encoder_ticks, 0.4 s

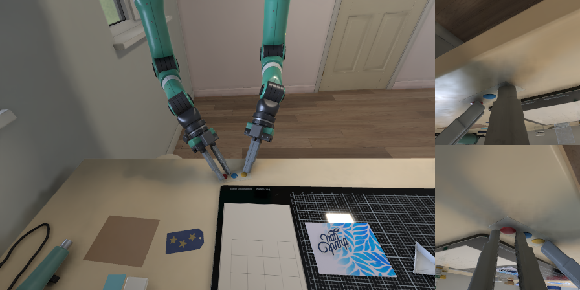R joints -23 -2 91 20 -49 -30, 350 22 18, 47 49 -73, -72 69 0, 18. L joints -8 -16 102 20 -46 -29, 329 95 15, 61 -33 -72, 48 88 0, 0. Torso joints 374. Base. Camera 758 66 473, -76 -10 -64, -6 99 -8
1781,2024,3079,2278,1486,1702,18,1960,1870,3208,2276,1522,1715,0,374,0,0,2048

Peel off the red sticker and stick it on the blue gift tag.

1829,2089,3067,2204,1479,1824,11,1958,1875,3194,2271,1525,1718,0,373,0,0,2048
